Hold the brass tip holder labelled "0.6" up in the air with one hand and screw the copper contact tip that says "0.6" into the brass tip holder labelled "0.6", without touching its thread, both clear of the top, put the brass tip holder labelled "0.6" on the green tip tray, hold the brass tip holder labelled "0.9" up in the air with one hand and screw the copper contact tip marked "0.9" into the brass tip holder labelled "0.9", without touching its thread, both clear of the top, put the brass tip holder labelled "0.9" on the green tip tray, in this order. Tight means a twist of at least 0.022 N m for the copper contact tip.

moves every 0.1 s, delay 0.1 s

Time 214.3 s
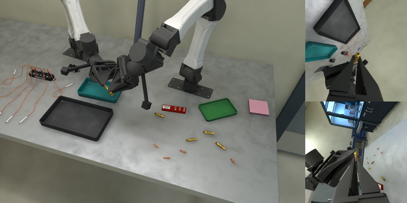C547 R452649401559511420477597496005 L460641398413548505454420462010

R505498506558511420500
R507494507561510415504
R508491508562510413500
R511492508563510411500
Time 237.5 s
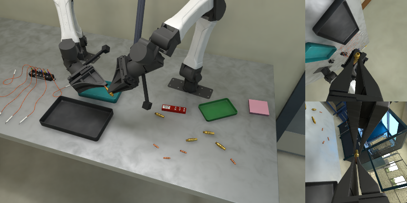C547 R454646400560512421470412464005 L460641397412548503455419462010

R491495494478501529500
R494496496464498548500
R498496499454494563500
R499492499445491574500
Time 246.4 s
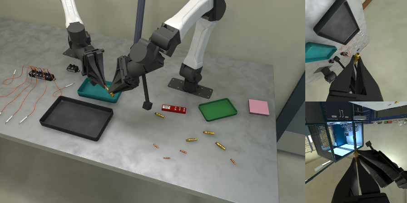C547 R454649401559513420581490558005 L460641397412548504454420462010

R501485497560513414500
R498487495560513414500
R495488493558514416500
R493491492555514421500
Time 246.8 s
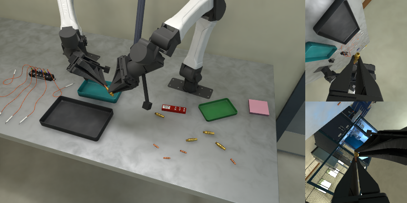C547 R454647401559514420554420526005 L460641398412548504454420462010

R493494492550513428500
R495499493541512442500
R497504494531510457500
R498505495522508470500
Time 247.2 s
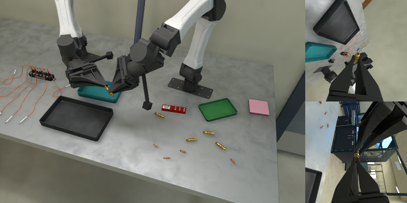C547 R454647400559514421500402482005 L460641397412548504454420462010

hold
hold
R494498502501502497522
R492493508495500503500
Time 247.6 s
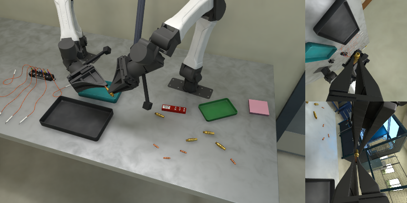C547 R454647400560514421478408467005 L460641397412548504454420462010

R492492510493499505500
R494491511
hold
hold
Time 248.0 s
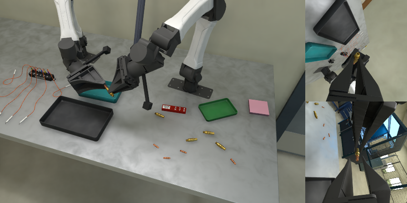C547 R453647400559514420479408468027 L460641397412548504454420462010

hold
hold
R487504515499502504495 L524512509510493492500
R476513523501505509500 L550524516519485484500
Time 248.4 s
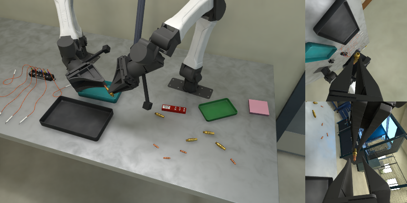C547 R452645401559513420480407471027 L460641397412548504454420462010

R462526525502506522500 L576531524527477478500
R453537517502505536500 L598534528531469475500
R456543496502501546500 L609536531534463475500
R466549477503495552500 L612538533535459476500
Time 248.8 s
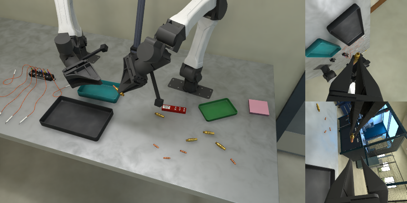C547 R446648406554517418488405472022 L471644399417556500453429447010

R483546464503490549500 L610539534535455478500
R498534457502486542500 L607539534534451481500
R503527463502488531500 L603538533533447485500
R504522474503491521500 L598538531531442489500
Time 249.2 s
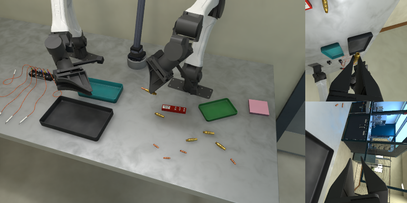C547 R440654397547535419525407474022 L499650404429569486469452418010

R503518486503494513500 L593537529529438493500
L587537525526436496500
L584537519522435499500
R502507498 L583538512518434501500
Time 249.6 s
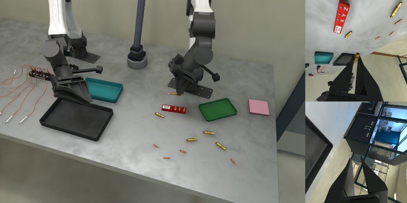C547 R440658391546542422541412476022 L525658408447579469516473405010

L586542510514434502500
L588548510510436502500
L581554510506444502500
L570557511503454501500
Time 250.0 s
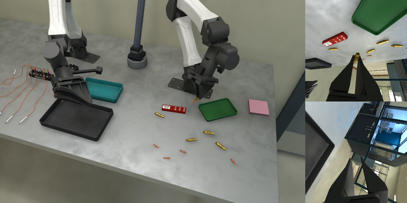C547 R440659391546543422542413476022 L548668412469584456568488428010

L549552511502467501500
L531544509501479500500
L518532505501488499500
L510522502500494499500
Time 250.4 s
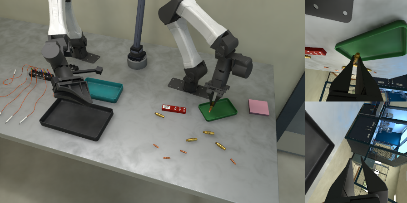C547 R440659391546543422542413476022 L562683416483586451591495459010

L506516501
L503512502501497500500
L502510502
hold
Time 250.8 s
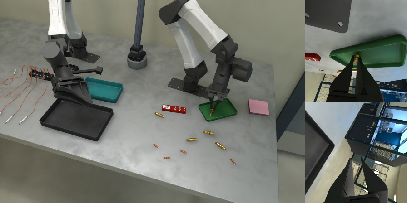C547 R440659391546543422542413476022 L564687417485586451593495462010

hold
L501502500500500500511
L501495500
L499490502501500500500
L498485504503498501500
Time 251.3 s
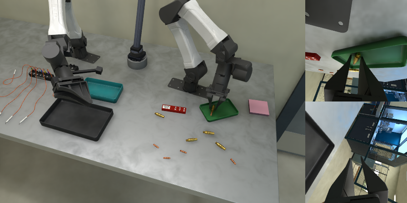C547 R440659391546543422542413476022 L564687417485586450593495463021

L500477502506493501500
L505469495508488500500
L514460469508483497500
L520454441507479494500
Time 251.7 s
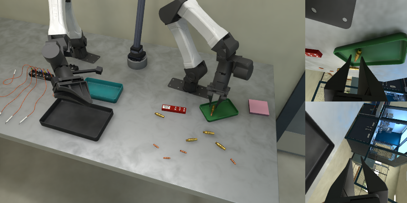C547 R440659391546543422542413476022 L564683416485586452593496465021

L522457415504474494500
L523464396499467493500
L523475386492458494500
L522485383487451496500
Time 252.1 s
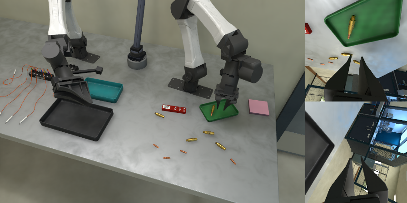C547 R440659391546543422542413476022 L566673400492590456596495473021

L519496383482446499500
L518504387479443501500
L514516404479447503500
L510526425481453503500
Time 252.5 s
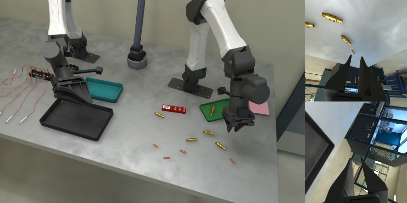C547 R440659391546543422542413476022 L569672372511587451599492508021

L506528451485464503500
L504525471490474503500
L502518484
L501515494496490501500
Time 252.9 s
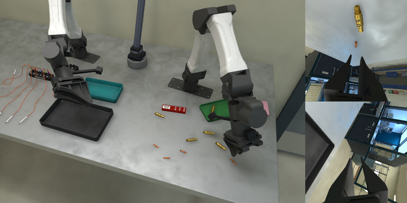C547 R440659391546543422542413476022 L571679355526581448591498541021

hold
hold
L499509501501498500500
hold
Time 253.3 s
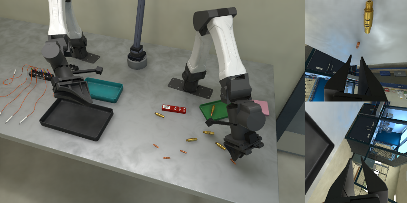C547 R440659391546543422542413476022 L571681354529579446588501548021

hold
L499512499501499499500
L500515498500500498500
L500520498
L500524499
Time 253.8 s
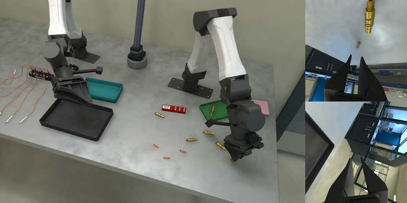C547 R440659391546543422542413476022 L571681353529579446588501548021

L499525501501500499500
L499524501
L499520501502500499500
L499517501
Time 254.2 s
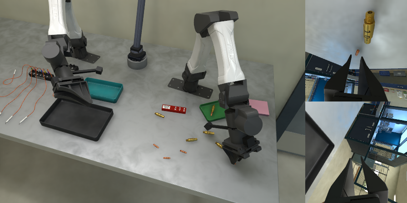C547 R440659391546543422542413476022 L571686354529579446588500548021

L499513501
hold
hold
L500504500500500500484
L501498499499500500500
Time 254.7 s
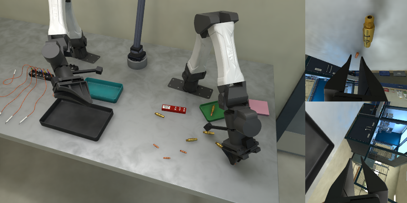C547 R440659391546543422542413476022 L571687354530579447588500548021

L501493498
L500489499499500500497
L495485502501503500500
L486479506503508501500
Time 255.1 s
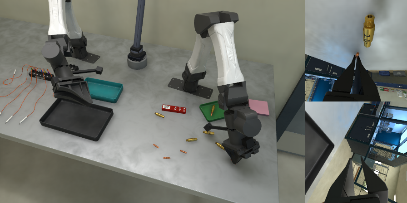C547 R440659391546543422542413476022 L571687354530579447587500549004

L471470513506519500504
L454462518509532499500
L437458521512548497500
L425461524514562496500
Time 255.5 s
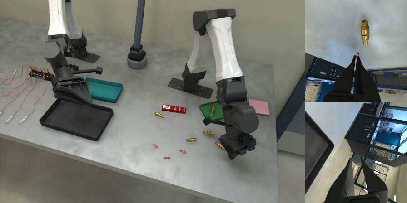C547 R440659391546543422542413476022 L566682357524582448592497538005

L421468527515571495500
L421477531516576495500
L421487533516578496500
L422494534515579498500
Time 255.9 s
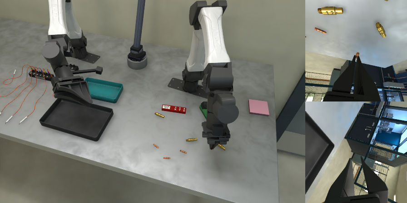C547 R440659391546543422542413476022 L546674361500587451598492485005

L421495534512579500500
L421496533509580502500
L419497533507580504500
L418499533505580506500
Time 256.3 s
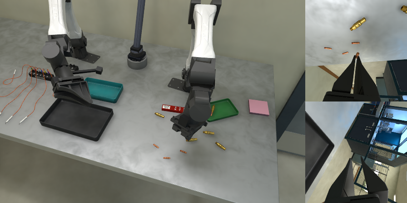C547 R440659391546543422542413476022 L525673368475591468569494428005

L416501534503579509500
L414502535501578512500
L411505535500577516500
L408508534499574518500
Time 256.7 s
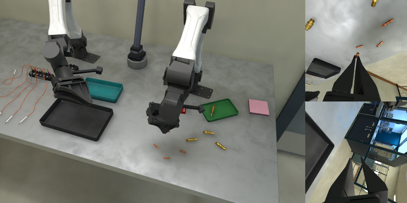C547 R440659391546543422542413476022 L504673376457590494510499401005

L406514530498568519500
L406520526497560518500
L416525522497547514500
L429529519498534510500
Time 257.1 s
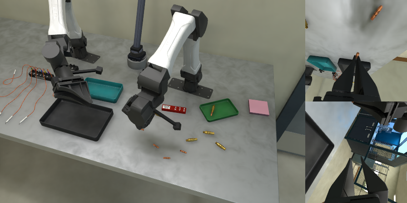C547 R440659391546543422542413476022 L480677384451584521454496411005

L450532517500522506500
L468532514501513503500
L481527509501508501500
L489522506
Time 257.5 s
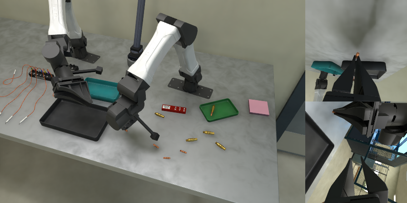C547 R440659391546543422542413476022 L467686390454582533435494424005

L494519505502503501500
L497516506502502500500
hold
hold
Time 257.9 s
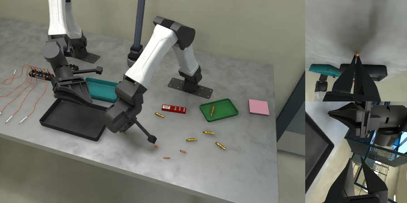C547 R440659391546543422542413476022 L466689390454582533434494425005

L498510506
hold
L498508505502502500529
R500501498500500501500 L498498502500501501500
R499498499499500500500 L499488499499500501500
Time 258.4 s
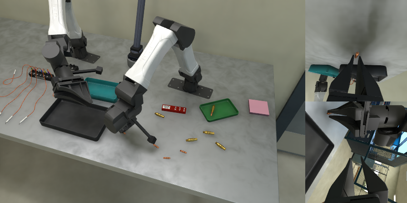C547 R440659391546543422542413476022 L465689389453582532434492425022

L505484505
R499497499 L507480507503499498500
L510475508503496495500
L512470508503490492500
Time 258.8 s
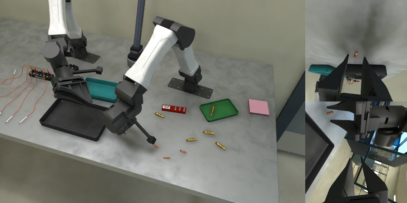C547 R440659391546543422542412476022 L466688390454582534434494425034

L519465510505476483500
L528463513508460472500
L532465515509445465500
L534470517509435461500
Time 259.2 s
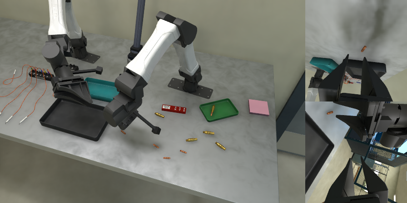C547 R440659391546543422542412476022 L469682392459586531446505416034

L537478519507428459500
R500499500 L539485521505424459500
R500505501501499503500 L537489519501421462500
R501513503503497507500 L534490517497420465500
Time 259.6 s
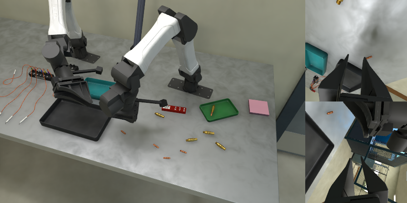C547 R440659391546543422542412476022 L478677397475595521500522402034

R503521507505491517500 L532491516492418469500
R505529510506484528500 L532493516489418471500
R512533511506473539500 L531495515486417474500
R519536510506463547500 L530497513482417477500
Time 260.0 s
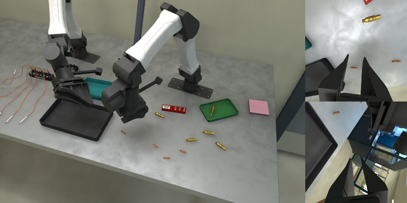C547 R440661392545549425552418478022 L485676400493599507562510423034

R525539511505456551500 L530498511478416480500
R527543513505450552500 L529500509473416484500
R527548515506447552500 L526502504468417489500
R526550517507444550500 L523504500462418493500
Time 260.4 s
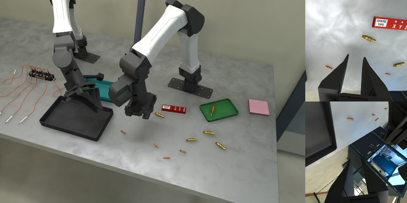C547 R449665390546565439582443501022 L493676404511599494597488477034

R524551516506443547500 L520507497458422498500
R523550515506443543500 L518509496455427502500
R519546513505448537500 L515511496456439505500
R516541511505456531500 L512512496461451507500
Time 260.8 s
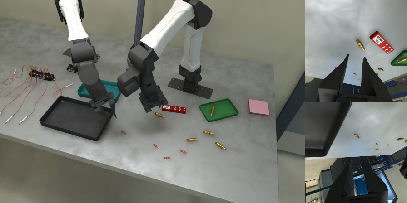C547 R459674389541581459588476541022 L499678408527594477590484541034

R510535508504466523500 L509511496468465507500
R505528506503476517500 L505510495476476506500
R500521505 L502507495483485505500
R499514503 L500504496489492503500
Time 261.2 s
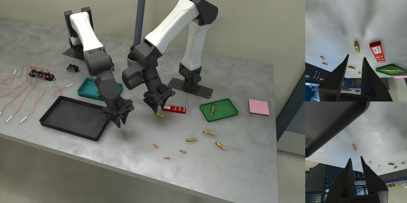C547 R465682390536589471575491565022 L502682409534587464573500568034

R498510501
L500500497
R500507501
hold
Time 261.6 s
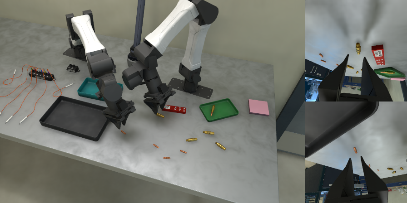C547 R464683390534590473572493569022 L502682409534586461570505571034

R500510502501498502500 L500500498
R502517499501498501500 L499506498
R503522497501498499500 L499513498
R504515494498498498500 L499518499
R505508492496498497500 L500521499498500499500
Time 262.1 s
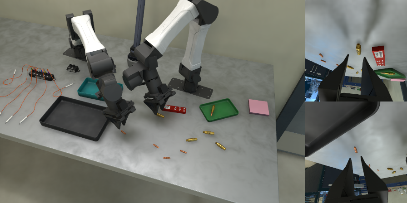C547 R464683389534590473572494569022 L502684409534585460570506572034

L500521499
R504507496 L501518499
R504506497 L501515499499500499500
R503505498 L502511499499500499500
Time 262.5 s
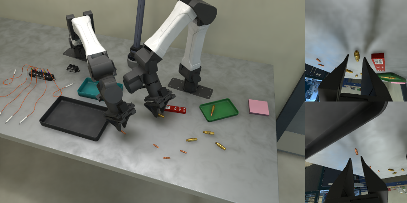C547 R465685388535589471572494569022 L502688409534585461570505571034

R503504499499498499500 L502508499
hold
L502506500499500498500
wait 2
R503505501502500499500 L501503499499500499466
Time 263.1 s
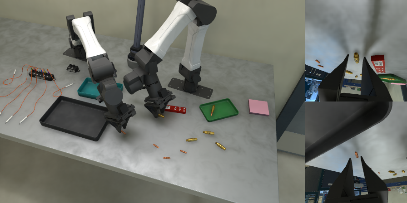C547 R465687389535589472572494569022 L502689409534585460570505571034

R503512504505501499500 L499500499500500501500
R503518504 L497499497
R503524503 L497499498
R503526503
